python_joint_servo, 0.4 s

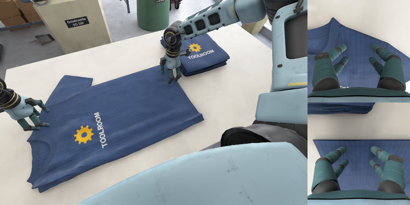R joints -60 143 29 91 -61 51 31, 508 -286 36, 0 0 -100, -100 0 0, 54, tips 18 -35 131, 19 35 131, -19 35 131, -19 -35 131. L joints 93 55 -109 90 -89 73 34, 509 306 35, 0 0 -100, 100 0 0, 54, tips 19 35 131, 19 -35 131, -19 -35 131, -19 35 131. Torso joints 677. Base. Camera 117 -27 542, 47 -21 -86, -40 -92 0
right.servo_j([-1.052, 2.495, 0.507, 1.591, -1.067, 0.895, 0.538])
right.gripper.move(0.054)
right.move_thumb(0.018, -0.035, 0.131)
right.move_index(0.019, 0.035, 0.131)
right.move_middle(-0.019, 0.035, 0.131)
right.move_ring(-0.019, -0.035, 0.131)
left.servo_j([1.615, 0.963, -1.901, 1.567, -1.545, 1.271, 0.592])
left.gripper.move(0.054)
left.move_thumb(0.019, 0.035, 0.131)
left.move_index(0.019, -0.035, 0.131)
left.move_middle(-0.019, -0.035, 0.131)
left.move_ring(-0.019, 0.035, 0.131)
torso.move(0.677)
base.move(0.000, 0.000, 0.000)

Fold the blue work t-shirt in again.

right.servo_j([-1.090, 2.509, 0.506, 1.569, -1.071, 0.867, 0.537])
right.move_middle(-0.019, 0.036, 0.131)
left.servo_j([1.588, 0.949, -1.906, 1.544, -1.555, 1.242, 0.588])
